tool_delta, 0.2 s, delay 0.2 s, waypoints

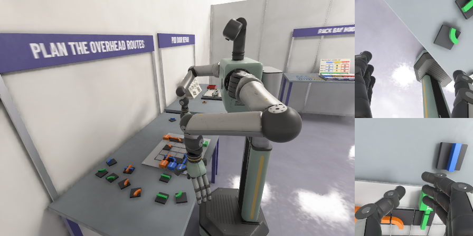R 43 658 1254, 7 100 0, 98 -7 -17, 26, tips 0 -23 145, 23 21 146, 0 21 146, -23 21 147. L 48 587 555, 2 100 -5, -36 5 93, 126, tips 0 76 145, 23 -74 147, 0 -74 147, -23 -74 147. Base. Camera 1550, -2 41 91, 100 6 0

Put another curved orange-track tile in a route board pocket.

R609542504499496558500t500499500i500500500m500500500r500501500 L500500500501500500500 B501499500
